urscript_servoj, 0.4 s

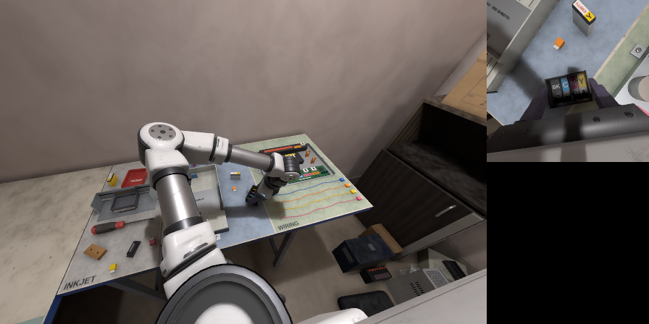R joints -20 104 107 124 100 92 -152, 620 -173 37, 30 34 -89, 74 -67 0, 76. Torso joints 630. Base. Camera 250 -21 605, 69 -18 -70, -26 -97 0
servoj([-0.3416, 1.8201, 1.8707, 2.1564, 1.7535, 1.6036, -2.6448])
rq_move(79)
set_torso([0.630])
set_base([0.000, 0.000, 0.0000])

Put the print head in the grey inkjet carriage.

servoj([-0.7103, 1.9001, 1.6150, 2.3000, 1.7259, 1.4589, -2.3365])
rq_move(102)
